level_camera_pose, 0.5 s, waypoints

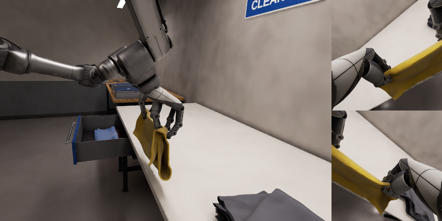R 5 215 581, -5 100 -1, 94 5 34, 3, tips 16 35 134, 26 55 136, 4 54 136, -12 52 131. L -58 214 764, -5 100 -2, -94 -6 -33, 4, tips 16 -34 135, 28 -54 135, 10 -56 138, -12 -53 132. Base. Camera 1227, 1 24 97, 100 -3 0
R501554395495600499594505534003t500500500i500500500m500500500r500500500 L485554441495600498406494467004t500500500i500500500m500500500r500500500 B500500500

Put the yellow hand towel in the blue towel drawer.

R492555392492600497594509533001t504532487i495481492m502489494 L476555437492600497406492467000t504466487i493516493m496514493r500502499
